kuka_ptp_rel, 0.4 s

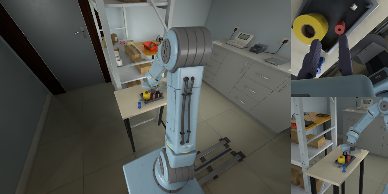R joints 16 19 4 122 -32 27 -140, 501 -131 97, 27 -21 -94, -61 -79 1, 31. Torso joints 471. Camera 14 152 610, 64 -28 -71, -40 -92 0

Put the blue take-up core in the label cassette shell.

PTP_REL {A1 3.32, A2 -2.43, A3 8.22, A4 3.25, A5 2.86, A6 -1.31, A7 -11.24}
GRIP(40.7)
